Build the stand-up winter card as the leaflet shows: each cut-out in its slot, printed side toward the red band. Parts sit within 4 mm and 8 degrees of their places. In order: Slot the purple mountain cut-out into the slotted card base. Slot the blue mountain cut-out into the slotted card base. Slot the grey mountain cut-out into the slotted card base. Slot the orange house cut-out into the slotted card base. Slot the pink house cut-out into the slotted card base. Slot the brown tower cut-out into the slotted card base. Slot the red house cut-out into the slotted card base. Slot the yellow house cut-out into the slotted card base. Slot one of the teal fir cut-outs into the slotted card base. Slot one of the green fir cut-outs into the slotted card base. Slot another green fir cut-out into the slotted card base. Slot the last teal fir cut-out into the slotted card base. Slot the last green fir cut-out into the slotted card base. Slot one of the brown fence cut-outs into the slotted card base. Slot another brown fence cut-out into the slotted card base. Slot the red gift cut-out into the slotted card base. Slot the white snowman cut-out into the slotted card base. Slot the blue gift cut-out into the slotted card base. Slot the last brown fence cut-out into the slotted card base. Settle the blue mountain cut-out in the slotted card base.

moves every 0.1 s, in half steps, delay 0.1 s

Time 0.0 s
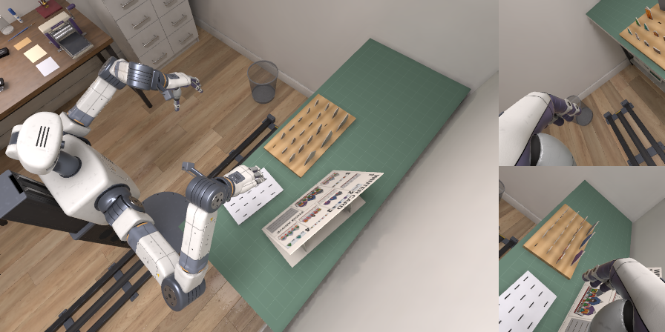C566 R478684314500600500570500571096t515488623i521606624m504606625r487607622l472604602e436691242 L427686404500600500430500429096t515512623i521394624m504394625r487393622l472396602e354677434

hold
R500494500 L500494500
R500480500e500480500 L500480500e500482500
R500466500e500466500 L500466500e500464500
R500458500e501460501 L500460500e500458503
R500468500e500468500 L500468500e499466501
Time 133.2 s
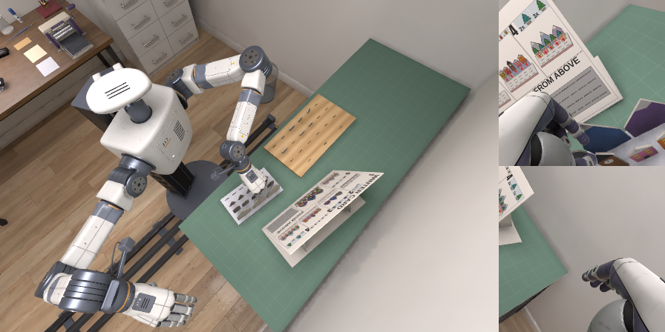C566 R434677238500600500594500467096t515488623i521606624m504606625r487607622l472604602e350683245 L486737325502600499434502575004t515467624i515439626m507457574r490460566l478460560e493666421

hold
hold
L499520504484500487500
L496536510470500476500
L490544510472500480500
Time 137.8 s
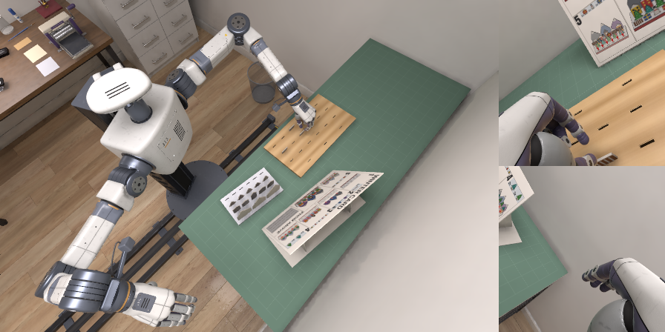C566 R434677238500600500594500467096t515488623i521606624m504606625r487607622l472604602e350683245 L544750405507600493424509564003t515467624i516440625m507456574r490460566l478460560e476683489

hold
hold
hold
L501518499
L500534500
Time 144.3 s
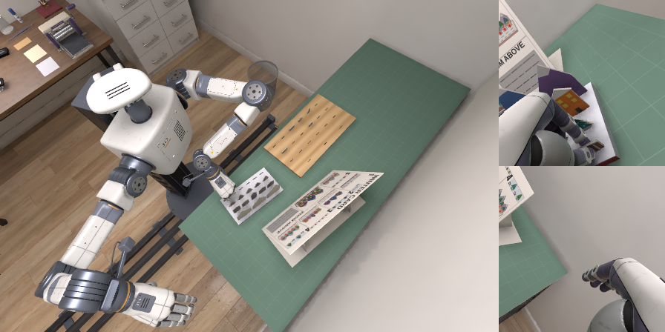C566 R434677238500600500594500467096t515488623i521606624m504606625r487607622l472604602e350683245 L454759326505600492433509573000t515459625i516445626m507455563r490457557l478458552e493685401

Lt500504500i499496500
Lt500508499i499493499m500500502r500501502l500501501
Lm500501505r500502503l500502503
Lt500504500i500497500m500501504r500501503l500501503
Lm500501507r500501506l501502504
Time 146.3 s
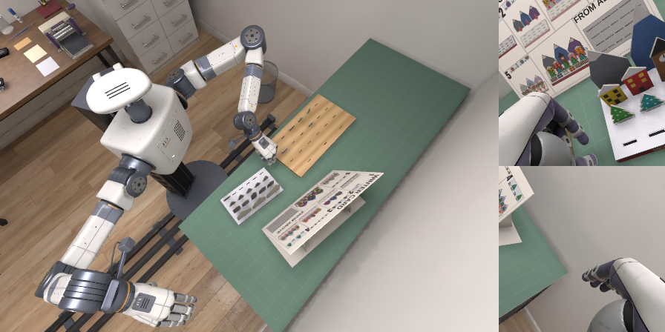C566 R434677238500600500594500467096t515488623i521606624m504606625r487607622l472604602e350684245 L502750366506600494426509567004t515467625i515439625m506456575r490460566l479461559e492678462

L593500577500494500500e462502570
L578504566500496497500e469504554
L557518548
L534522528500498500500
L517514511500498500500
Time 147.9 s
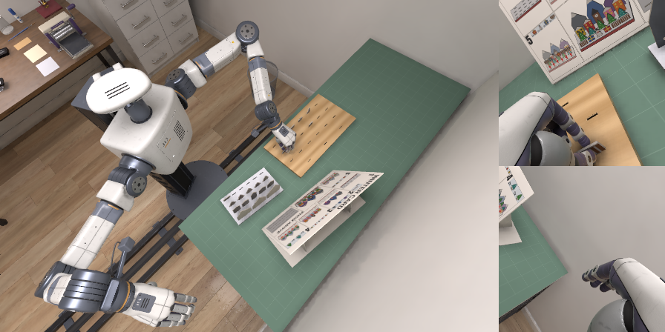C566 R434677238500600500594500467096t515488623i521606624m504606625r487607622l472604602e350683245 L522759382507600494424509564000t515462625i516444626m506456575r490460566l479461559e485684478

Lt500496499i500502499
Lt501492497i501505497m500500498r500500498l500500499
L500492500t501489496i501506497m500500497r500500497l501500497
L500482500t501488497i501507497
L501462499i501510497m500500497r500500497
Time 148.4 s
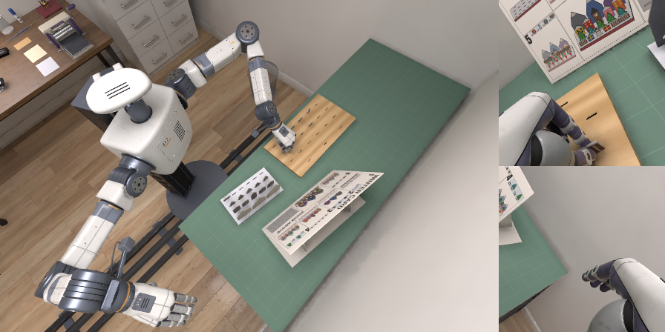C566 R434677238500600500594500467096t515488623i521606624m504606625r487607622l472604602e350683245 L521759382507600494423509564000t515460625i516446626m506456573r490460564l479461558e485684478

L500454500m500500497r500500497l501500497e492472503
L500464500m500500497
Lm500500497r500500497
Lm500500497r500500497l500499498
hold
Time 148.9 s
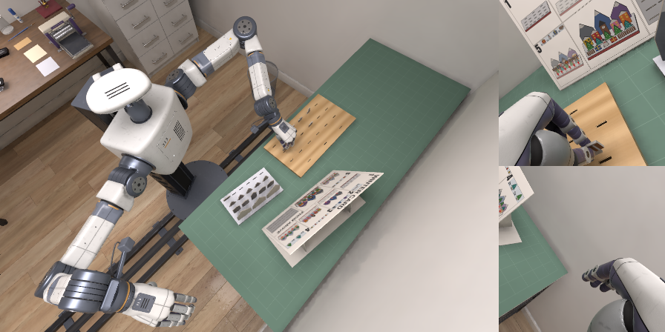C566 R434677238500600500594500467096t515488623i521606624m504606625r487607622l472604602e350683245 L521751382507600493424510564000t514459625i516446626m506456569r491460560l480461554e483680479

Lm500500497r499499498
L493494493
L480482483m500499498l500499499
L459478465500502500500
L433486443500504500500m500499499r500499499l500499499
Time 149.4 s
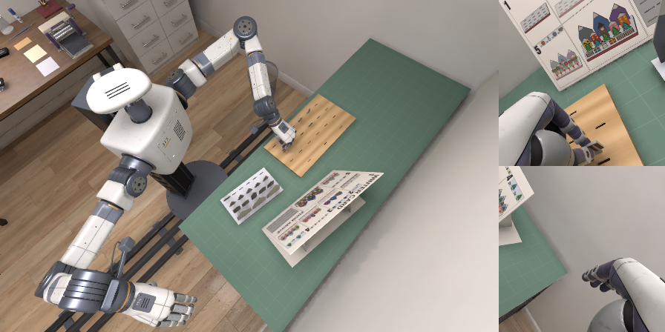C566 R434676238500600500594500467096t515488623i521606624m504606625r487607622l472604602e350683245 L520750381507600494423510564000t514459625i516446626m506456565r490459558l479460553e484679478

L416498429500506500500e533490437
L409502424500506500500e536486423
L409502424500506500500t502490497r500498499
L409500424500506500500
L410500426
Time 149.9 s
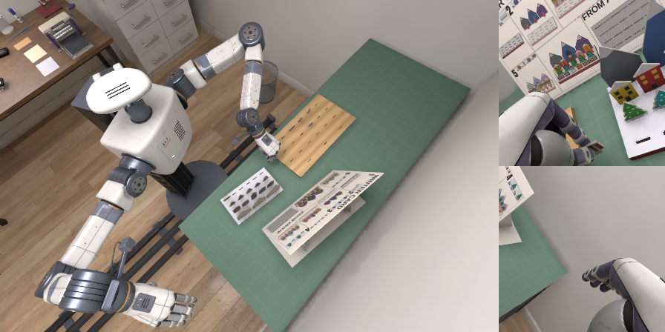C566 R434677238500600500594500467096t515488623i521606624m504606625r487607622l472604602e350683245 L501748364507600493426510567000t514459625i516446626m506455564r490458557l478459552e491677463

L409500424500506503500e526492391
L410500423500506503500e519490384
L410500423500506500500e512494377
L409502424500506500500e503500374
L409500424e496498376
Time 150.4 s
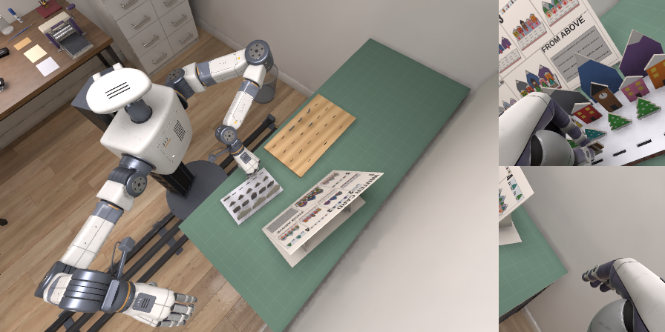C566 R434677238500600500594500467096t515488623i521606624m504606625r487607622l472604602e350683245 L478748346506600493429509570000t514459625i516446626m506455564r490457556l478459552e497675436

L424508437499504501500
L446526455
L472532478500502500500
L489520492
hold
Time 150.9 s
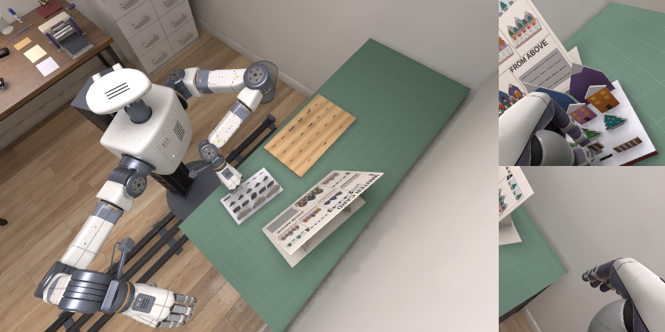C566 R434677238500600500594500467096t515488623i521606624m504606625r487607622l472604602e350683245 L462752332506600493431509572000t514459625i516446626m506455564r490457556l478459552e495679412

L500500500
hold
L501502501
L499512501
L497520503499502501500
L497520500
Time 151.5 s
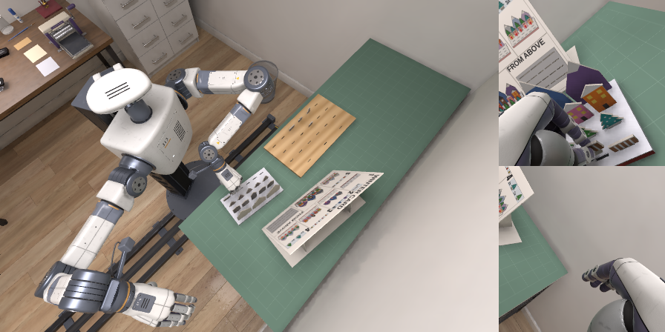C566 R434677238500600500594500467096t515488623i521606624m504606625r487607622l472604602e350683245 L462754332506600493431509572000t514459625i516446626m506455564r490457556l478459552e495680412

L500514500
L503512500
L506512500
L504514499
L500514500e499502493
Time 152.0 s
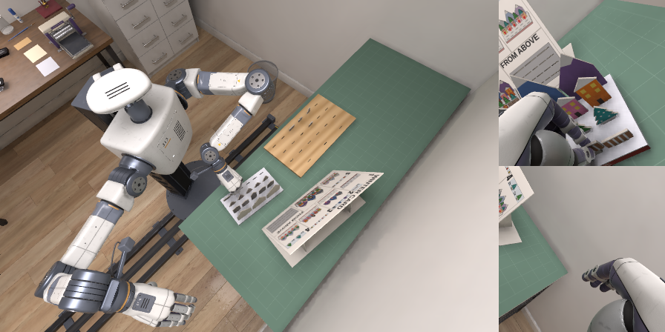C566 R434677238500600500594500467096t515488623i521606624m504606625r487607622l472604602e350683245 L462758332505600492432509573000t514459625i516446626m506455564r490457556l478459552e496683412

Le497500492
hold
L500502500
hold
hold
L499502501491500492500
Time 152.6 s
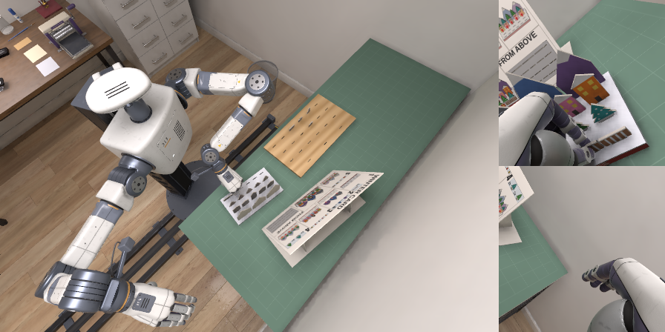C566 R434677238500600500594500467096t515488623i521606624m504606625r487607622l472604602e350683245 L462759332505600492432509573000t515459625i516446626m506455564r490457556l478459552e496683411

L499502504484500487500t501493498i501508498
L497504503486500489500t500497499i500503499
Lt500501500i500499500
Lt500503500i500497500
Lt500504500i499493500
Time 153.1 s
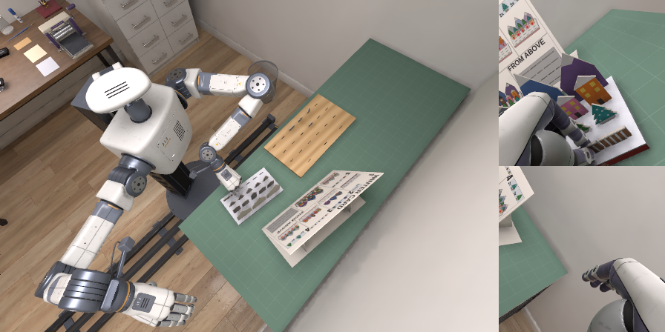C566 R434676238500600500594500467096t515488623i521606624m504606625r487607622l472604602e350683245 L462759332512598484433519572000t514461625i516446626m506455564r490457556l478459552e496686411

Lt501507499i498486500m500501505r500502503l500501502
Li498485499m500500506r500501503l500502506
Lt501506498i500496498m500500506r500502507
Li501502499r500500504l500501503
L500486500t500500499m500500502r500500504l501500502
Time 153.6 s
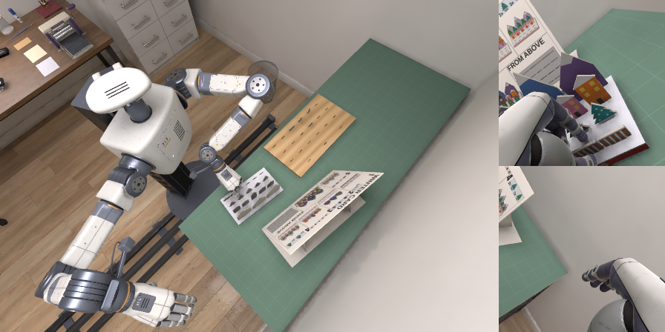C566 R434677238500600500594500467096t515488623i521606624m504606625r487607622l472604602e350683245 L462760332512598484433519572008t515468624i515435625m507455569r490458560l478461556e496686410

L501462501t500498501i500503500m500500502r500500502l501500502
L516444513r500500502e499454533
L537444534500498500500m500500502e503448568
L560458553501498501500r500501501l500500501e505460600
L576478569501496501500r500501501e504478619
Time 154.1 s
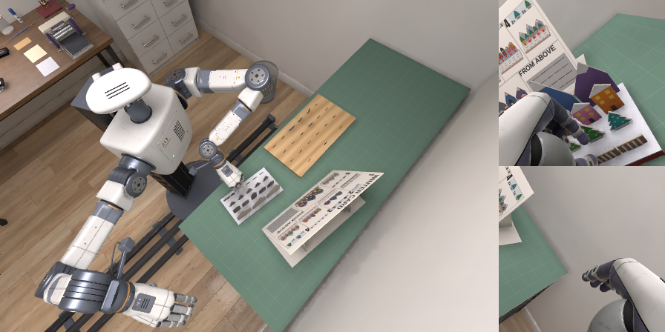C566 R434677238500600500594500467096t515488623i521606624m504606625r487607622l472604602e350683245 L465751335512598484433519571005t515467625i516440625m507455572r490459565l479461559e496679417

L584494574503496503500m500501501e500490629
L586500576r500500501e490496630
L586500576501498501500e480498626
L584500577503496500500e473498616
L586500576e467498611
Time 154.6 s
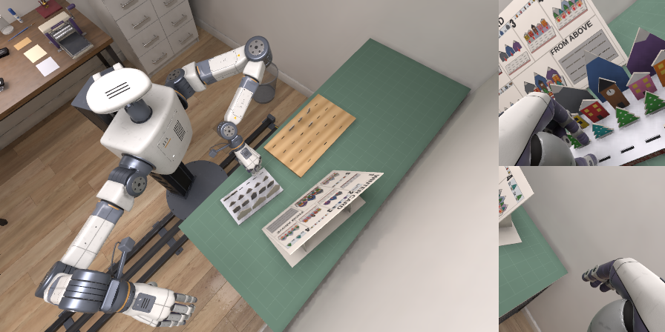C566 R434677238500600500594500467096t515488623i521606624m504606625r487607622l472604602e350684245 L485748353511598486431517570004t515467625i516440625m507456574r490460566l479461560e495676448

L586500576503496503500
L586500576503496503500
L586500576
L587500577503496500500
L586500576e461518565
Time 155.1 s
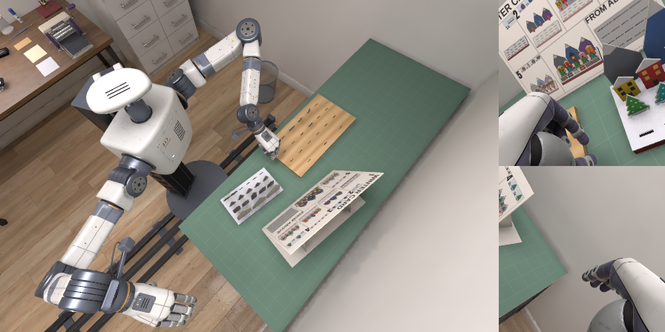C566 R434677238500600500594500467096t515488623i521606624m504606625r487607622l472604602e350683245 L505748371509599489428515568004t515467625i516440625m507456574r490460566l479461560e486677473

L586500576501496501500e464520557
L584500574503496503500e468526550
L586500576
L586500576503498500500
L586498576503496500500e482518524
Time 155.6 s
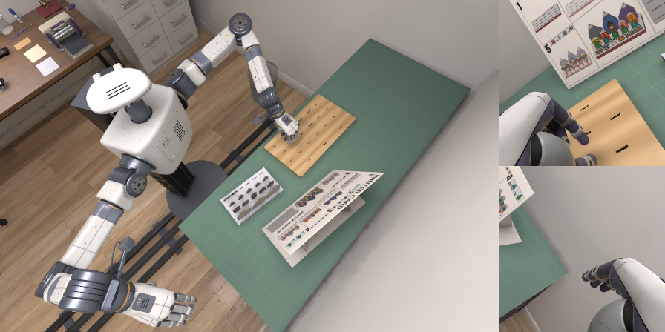C566 R434677238500600500594500467096t515488623i521606624m504606625r487607622l472604602e350683245 L527748390508599491426512566004t515467625i516440625m507456574r490460566l479461560e478682486

L584498574
L584502577503496503500
L586500576
L576506566503496500500
L556518549
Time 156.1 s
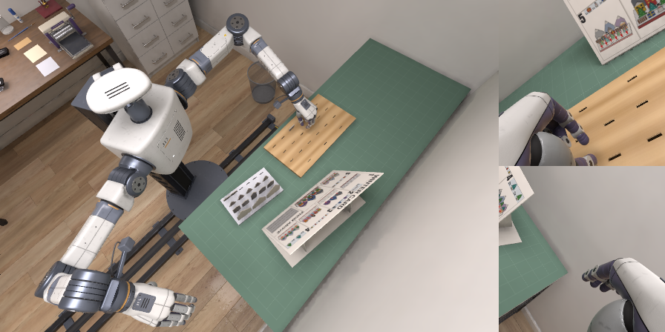C566 R434677238500600500594500467096t515488623i521606624m504606625r487607622l472604602e350683245 L548748409507599493424510564004t515467625i516440625m507456574r490460566l479461560e475685490

L531522528
L513512513
hold
hold
hold
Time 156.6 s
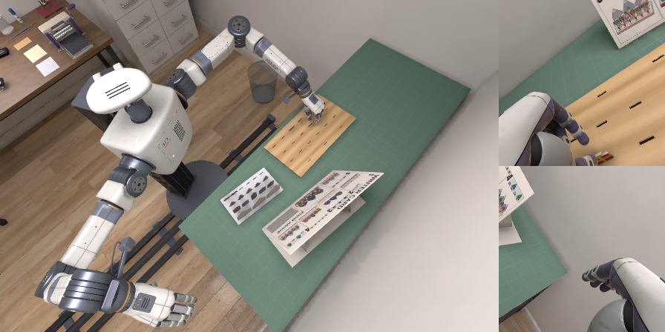C566 R434677238500600500594500467096t515488623i521606624m504606625r487607622l472604602e350683245 L556751416508599493424510564004t515467625i516440625m507456574r490460566l479461560e475687490

L500518500501500501500
L500534500
L500540500
L500528500t500494500i501505500
L499520499
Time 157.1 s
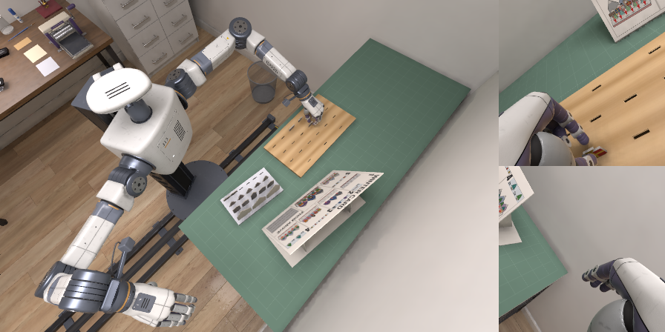C566 R434677238500600500594500467096t515488623i521606624m504606625r487607622l472604602e350683245 L556757416507600494423509564004t515467625i516440625m507456574r490460566l479461560e476688489

L499514499t500494500e504500496
Lt500494500i500505500e504498496
Lt500496500i500504500
Lt500500499i500505500
Lt501493497i501504498r500500499l500500499
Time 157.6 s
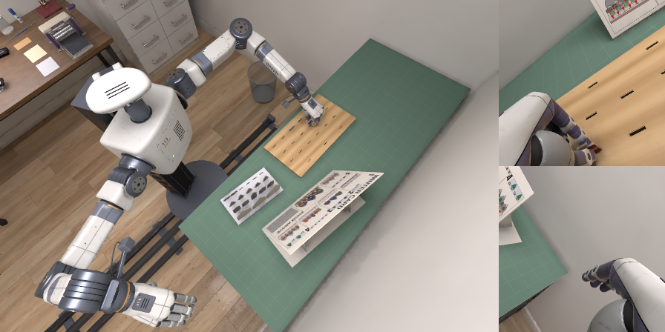C566 R434676238500600500594500467096t515488623i521606624m504606625r487607622l472604602e350683245 L555759416507600494423509564000t515461625i516446626m507456574r490460566l479461560e477688489

L501494501t501489496i501507497m500500497r500500497l500500497
L500482500l501500497
L500462500m500500497r500500497
L500452500t501492498m500500497r500500497l501499498
L500464500m500500497l501500498
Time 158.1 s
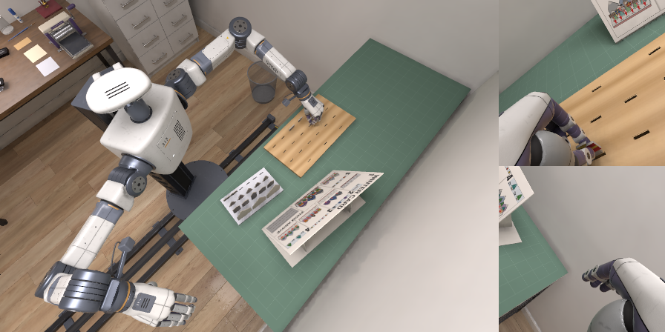C566 R434677238500600500594500467096t515488623i521606624m504606625r487607622l472604602e350683245 L555755416507600494423509564000t515459624i516446626m507456571r490460563l479461557e476688489

Li502508497m500500497r500500497l500500498
Lm500500497r500500497l500500498
hold
Li501508497m500500497r500499498l500499498
L493494493
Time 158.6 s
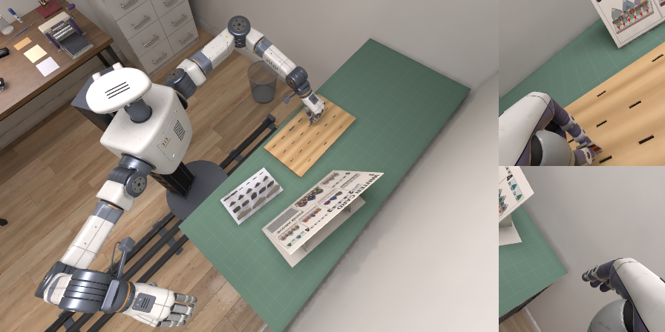C566 R434677238500600500594500467096t515488623i521606624m504606625r487607622l472604602e350683245 L555751416507600494423509564000t515459625i517446625m507456566r490460559l479460554e476687490

L481484482
L459480462500502500500m500499499r499499499l500499499e494484503
L433486440e496484501
L416496423500504500500e501486496
L412500419e508490489
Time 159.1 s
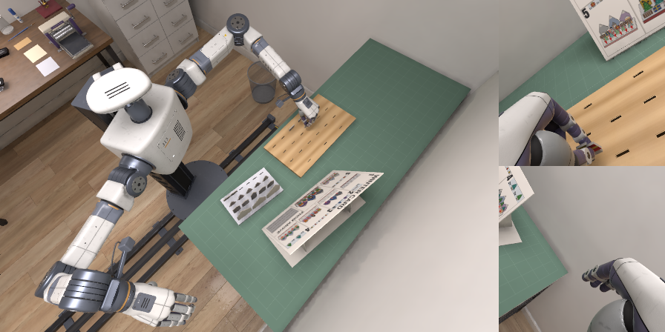C566 R434677238500600500594500467096t515488623i521606624m504606625r487607622l472604602e350683245 L546748407507600494424509564000t515459625i517446625m507455564r490458557l478459552e475684490

L412500419500504500500e514490483
L412500419e521492476
L410500417500504500500e527490467
L410500417
L409500416499504501500
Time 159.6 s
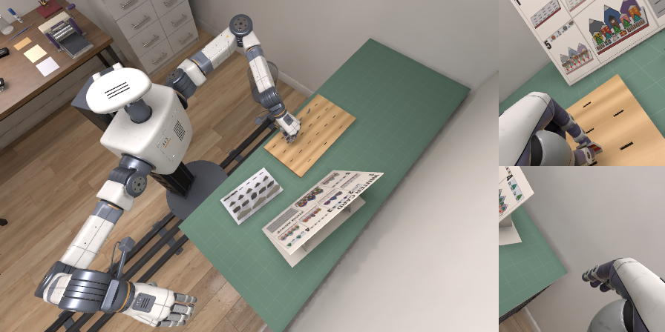C566 R434677238500600500594500467096t515488623i521606624m504606625r487607622l472604602e350683245 L524748387507600494426510567000t515459625i517446625m507455564r490458557l478459552e479682485

L412500419
L410502420499504501500e542492429
L409500419500504500500e544490418
L412500419e544490409
L412500419500502500500e541492398
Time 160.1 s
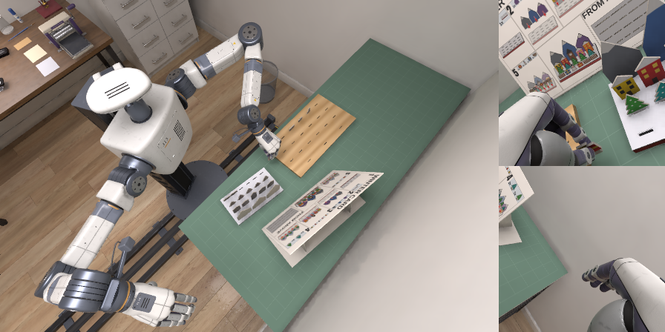C566 R434676238500600500594500467096t515488623i521606624m504606625r487607622l472604602e350683245 L501748367507600493428510569000t515459625i517446625m507455564r490458557l478459552e489680470

L412502419500504500500e536492387
L410500417e531496379
L410500417500504500500e521496370
L410500417
L423510430500502500500
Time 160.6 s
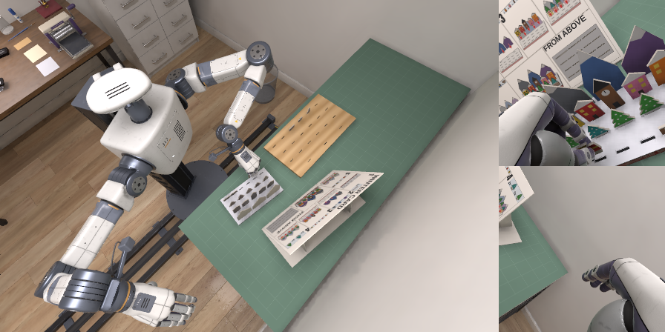C566 R434677238500600500594500467096t515488623i521606624m504606625r487607622l472604602e350683245 L479748347507599493430510570000t515459625i517446625m507455564r490458557l478459552e497679441

L446526452500502500500
L473530476
L490520493
L499506499
hold
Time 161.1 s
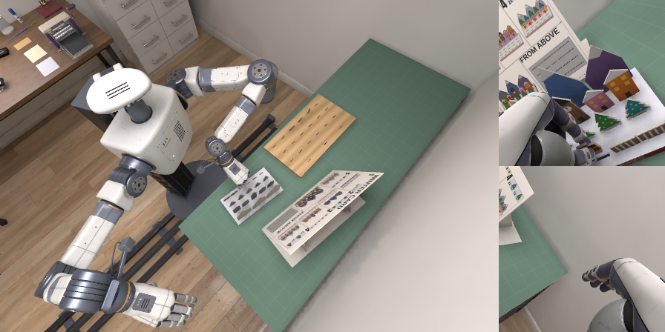C566 R434677238500600500594500467096t515488623i521606624m504606625r487607622l472604602e350683245 L470753338507599493430510571000t515459625i517446625m507455564r490458557l478459552e498683423

hold
L500510500501498501500
L499520501503498503500
L497522500e498506487
L499516499e497502489
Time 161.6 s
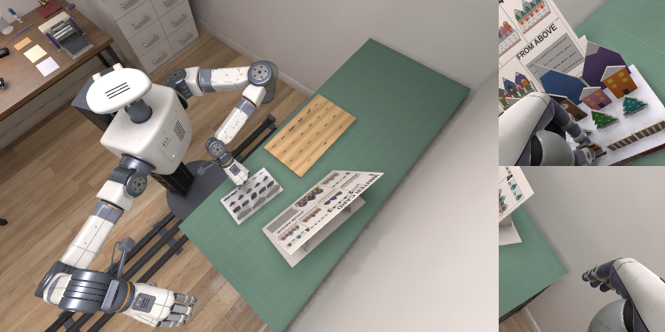C566 R434677238500600500594500467096t515488623i521606624m504606625r487607622l472604602e350683245 L469755338506600494430508570000t515459625i517446625m507455564r490458557l478459552e498684422

L504510499e499502496
L507512501e500510503
L504514501
L499514501
L499508499t502492497r500499499
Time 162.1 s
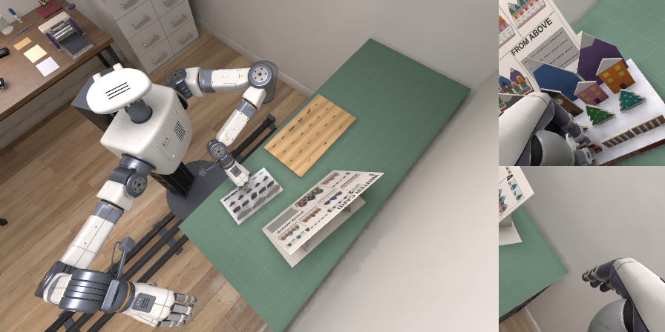C566 R434677238500600500594500467096t515488623i521606624m504606625r487607622l472604602e350683245 L470759338506600494430508571000t515459625i517446625m507455564r490458557l478459552e498686421

L500504500
hold
hold
hold
L499500501491498492500
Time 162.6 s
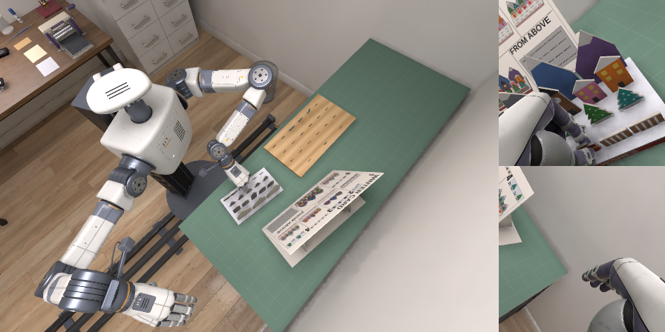C566 R434677238500600500594500467096t515488623i521606624m504606625r487607622l472604602e350683246 L470760338506600494430508571000t516459624i517446625m507455564r490457557l478459552e498687421

L497502503484498487500t501494498i500505498
L497502503486500489500t500498499i500502499
Lt500501500i500499500
L500502500t500503500i500497500
Lt500505500i500495500
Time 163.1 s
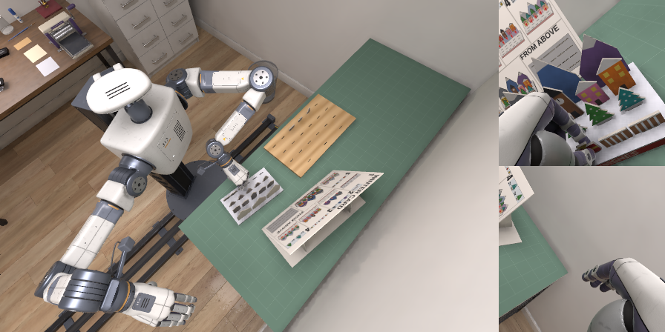C566 R434676238500600500594500467096t515488623i521606624m504606625r487607622l472604602e350683246 L470760338513598486430519569000t515461624i517445625m507455564r490457557l478459552e499689421

Lt500506500i499494500m500499503r500501502l500500503
Li499496500m500501507r500502506l500501503
Lm500500505
L501486501l501503504
L503462503m499500502r500500502l501502503
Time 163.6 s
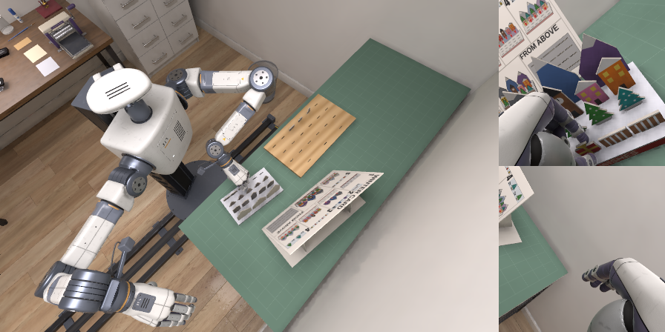C566 R434677238500600500594500467096t515488623i521606624m504606625r487607622l472604602e350683246 L470760338512598487430518569004t515466624i516439625m507456570r490459562l478460555e499690421

L514438517r500500502l501501503e498450537
L534428539r500500502e494440572
L556440563501498501500m500500502r500500502l500500502e493448613
L569464579m500500502r500500502e484472630
L574486584501498501500l500500501e479488639
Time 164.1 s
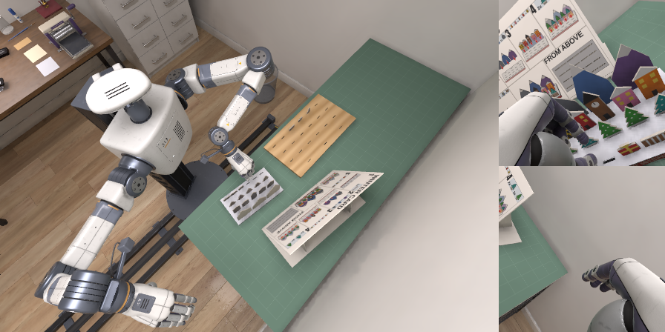C566 R434677238500600500594500467096t515488623i521606624m504606625r487607622l472604602e350683245 L477746347512598487430518569004t515467624i516439625m506456572r490460565l479461559e498679435

L577496587501498501500m500500502
L577500587503496503500
L579500588
L577500587501498501500e446506612
L577500587501498501500
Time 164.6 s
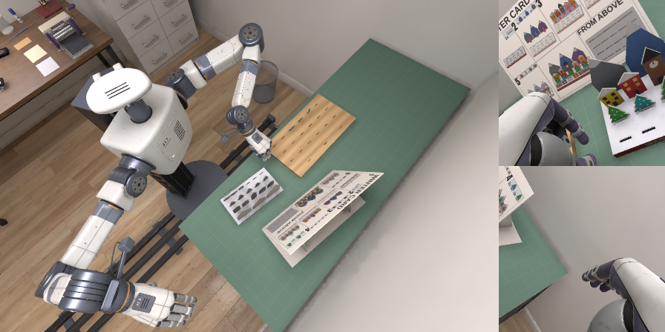C566 R434677238500600500594500467096t515488623i521606624m504606625r487607622l472604602e350684245 L496745368511599489428516568004t515467624i516439625m506456574r490459566l479461559e490680468

L577500587
L577500587503498503500
L577500587503496503500
L577498587e448508556
L577500587
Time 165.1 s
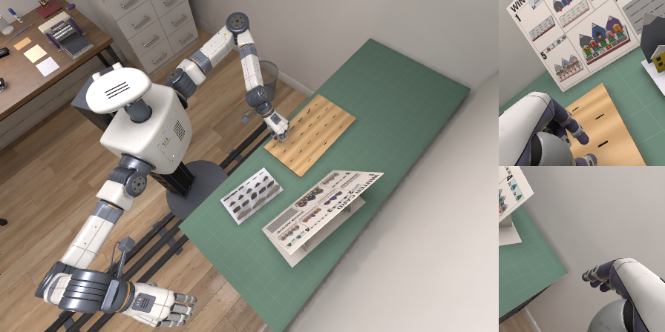C566 R434677238500600500594500467096t515488623i521606624m504606625r487607622l472604602e350684245 L515745390509599490426513566004t515467624i516439625m506456574r490459566l479461559e475683489

L580498587503498500500
L577500587e469524529
L577500587501498501500
L577500587501498501500
L577500587503498503500
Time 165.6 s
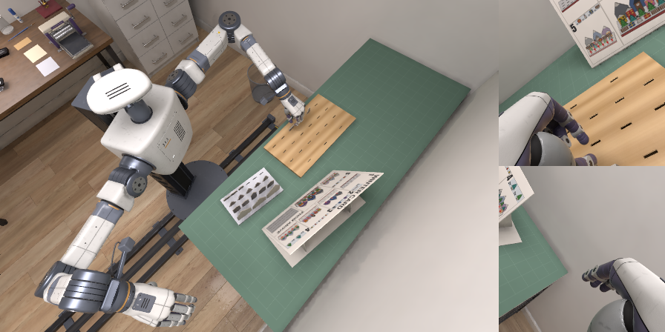C566 R434677238500600500594500467096t515488623i521606624m504606625r487607622l472604602e350683246 L534745412508599491425512565004t515467624i516439625m506456574r490459566l479461559e466687498

L577500587504498501500
L577500587
L567506577503498500500
L549518556
L529522534e510498493
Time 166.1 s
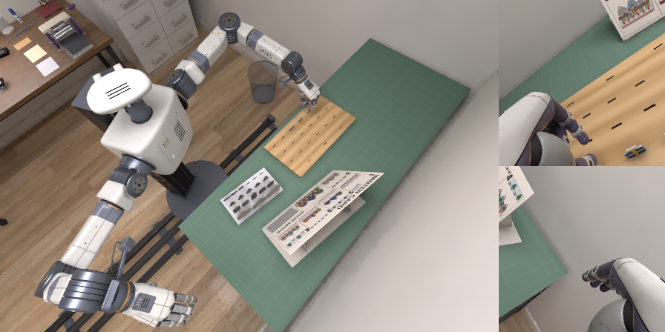C566 R434676238500600500594500467096t515488623i521606624m504606625r487607622l472604602e350683246 L552746432507600493424510564004t515467624i516439625m506456574r490459566l479461559e465689499

L513512513500498500500
hold
hold
L500500500
L500504500
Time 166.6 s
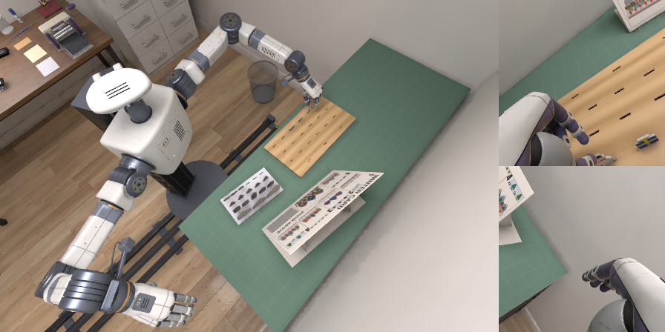C566 R434677238500600500594500467096t515488623i521606624m504606625r487607622l472604602e350683245 L555748435507600494423509564004t515467624i516439625m506456574r490459566l479461559e466688498

L500518500
L500532500
L500538500
L500532500t500495500i500504500
L500522500
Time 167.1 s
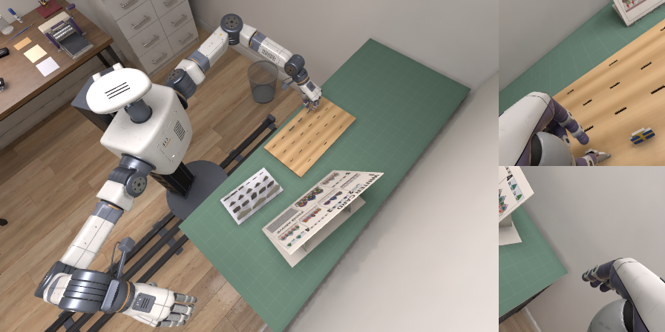C566 R434677238500600500594500467096t515488623i521606624m504606625r487607622l472604602e350683245 L555754435507600494423509563004t515467624i516439625m506456574r490459566l479461559e467690498

L500514500t500495500i501504500
Lt500495500i501505500
L499504501t500496500
Lt500495500i500505500
L500500500t500497499i500502499
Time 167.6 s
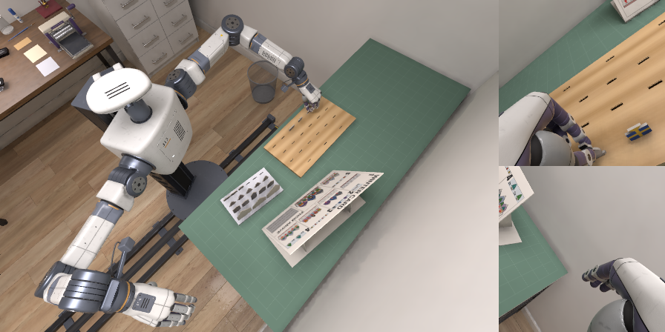C566 R434677238500600500594500467096t515488623i521606624m504606625r487607622l472604602e350683245 L555756435507600494423509563000t515461625i517445626m506456574r490459566l479461559e467690498

L500492500t500494498i501506498m500501498r500500499l500499499
L500482500t501492497i502508497m500500497r500500497l501500497
L500464500l501499497
L500454500t500492497i501509497m500500497r500500497
L500462500m500500497r500500497l501499498
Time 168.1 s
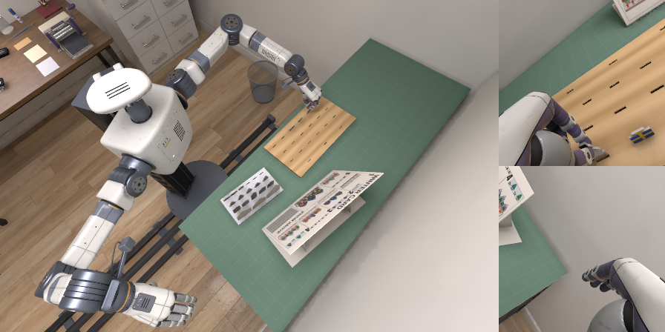C566 R434677238500600500594500467096t515488623i521606624m504606625r487607622l472604602e350683245 L555752435507600494423509563000t515459624i517446626m506456571r490460563l479461557e467690498

Lm500500497l500500498
Lt501492498m500500497r500500497l500500498
hold
Lm500500497r500499497l500499498
L499488496
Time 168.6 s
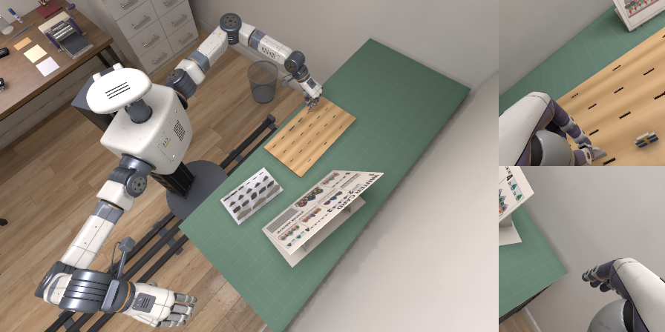C566 R434677238500600500594500467096t515488623i521606624m504606625r487607622l472604602e350683245 L555748435507600494423509563000t515459625i516446626m506456567r490460560l479460554e466689499

L493464490m500500497r500499498l500499498
L474456469500502500500
L449472441e493490504
L431492419499504499500m500499499r500499499e494488503
L426500410499504499500
